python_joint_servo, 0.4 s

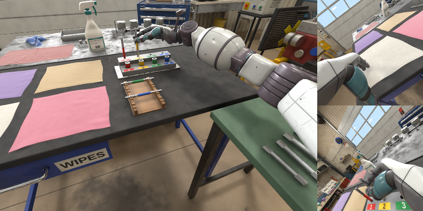R joints 111 38 -65 60 136 -41 16, 1019 -153 1000, -5 97 -24, 100 5 -1, 4, tips 22 44 153, 31 68 154, 5 70 154. L joints 34 60 32 117 64 -90 9, 598 579 891, 0 0 -100, -100 0 0, 119, tips 21 13 152, 30 -130 154, 6 -130 154. Torso joints 276. Base. Head -17 41. Camera 259 -25 1233, 72 -22 -66, -30 -96 0
right.servo_j([1.938, 0.669, -1.143, 1.048, 2.380, -0.710, 0.285])
right.gripper.move(0.004)
right.move_thumb(0.022, 0.044, 0.153)
right.move_index(0.031, 0.068, 0.154)
right.move_middle(0.005, 0.070, 0.154)
left.servo_j([0.598, 1.042, 0.551, 2.033, 1.122, -1.579, 0.149])
left.gripper.move(0.119)
left.move_thumb(0.021, 0.013, 0.152)
left.move_index(0.030, -0.130, 0.154)
left.move_middle(0.006, -0.130, 0.154)
torso.move(0.276)
base.move(0.000, 0.000, 0.000)
head.move(-0.301, 0.719)

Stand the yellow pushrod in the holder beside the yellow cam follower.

right.servo_j([1.922, 0.667, -1.133, 1.047, 2.379, -0.709, 0.271])
right.gripper.move(0.000)
right.move_thumb(0.024, 0.064, 0.147)
right.move_index(0.030, 0.054, 0.149)
right.move_middle(0.006, 0.062, 0.151)
